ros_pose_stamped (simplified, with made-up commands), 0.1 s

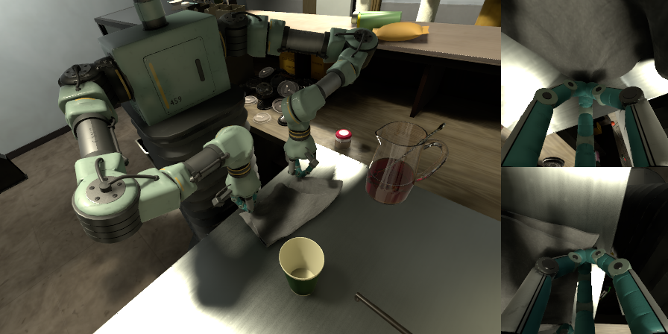R 342 -17 933, 0 -1 -100, -95 31 0, 0, tips 0 -5 147, 5 4 149, -5 3 149. L 341 193 926, 0 0 -100, 17 -99 0, 0, tips 0 8 144, 6 0 145, -4 0 147. Camera 769 -218 1519, -65 35 -68, 59 79 -15
right_pose: {position: {x: 0.3415, y: -0.0168, z: 0.9328}, orientation: {x: 0.589, y: -0.808, z: 0.003, w: 0.002}}
right_gripper: {position: 0.0000}
right_thumb: {thumb_x: 0.0000, thumb_y: -0.0046, thumb_z: 0.1472}
right_index: {index_x: 0.0048, index_y: 0.0039, index_z: 0.1488}
right_middle: {middle_x: -0.0052, middle_y: 0.0035, middle_z: 0.1489}
left_pose: {position: {x: 0.3412, y: 0.1928, z: 0.9264}, orientation: {x: 0.996, y: 0.086, z: 0.002, w: 0.000}}
left_gripper: {position: 0.0000}
left_thumb: {thumb_x: 0.0000, thumb_y: 0.0084, thumb_z: 0.1439}
left_index: {index_x: 0.0055, index_y: -0.0003, index_z: 0.1448}
left_middle: {middle_x: -0.0039, middle_y: -0.0003, middle_z: 0.1469}

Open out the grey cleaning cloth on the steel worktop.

right_pose: {position: {x: 0.3415, y: -0.0177, z: 0.9427}, orientation: {x: 0.588, y: -0.808, z: 0.003, w: 0.002}}
right_gripper: {position: 0.0495}
right_thumb: {thumb_x: 0.0000, thumb_y: 0.0244, thumb_z: 0.1259}
right_index: {index_x: -0.0318, index_y: -0.0184, index_z: 0.1130}
right_middle: {middle_x: 0.0324, middle_y: -0.0186, middle_z: 0.1131}
left_pose: {position: {x: 0.3412, y: 0.1919, z: 0.9370}, orientation: {x: 0.996, y: 0.085, z: 0.002, w: 0.000}}
left_gripper: {position: 0.0338}
left_thumb: {thumb_x: 0.0000, thumb_y: -0.0125, thumb_z: 0.1302}
left_index: {index_x: -0.0244, index_y: 0.0146, index_z: 0.1181}
left_middle: {middle_x: 0.0292, middle_y: 0.0169, middle_z: 0.1149}
